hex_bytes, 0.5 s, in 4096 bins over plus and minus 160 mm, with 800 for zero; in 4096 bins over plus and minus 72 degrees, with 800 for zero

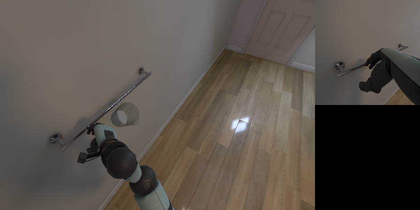R -250 504 274, -66 75 10, -10 -21 97, 50, tips 15 14 124, 23 79 125, 5 79 125, -14 80 122, -35 80 109. Base. Head -56 48. Camera 1628, 0 74 67, 100 0 0

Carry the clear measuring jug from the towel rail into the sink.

553BEE68171E98B93A7A3800800800800800800800800800800800800800800800800800800800800
